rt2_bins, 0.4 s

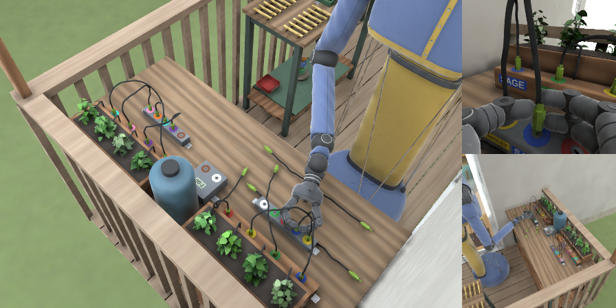R 785 70 888, 90 40 -18, 41 -91 2, 5, tips 0 -16 158, 15 9 159, -15 15 158. Base. Camera 1377 342 2195, -41 -41 -81, -70 71 0

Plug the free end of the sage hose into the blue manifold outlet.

0 127 128 127 128 128 128 255 128 128 128 128 128 128 128 128 128 128 128 128
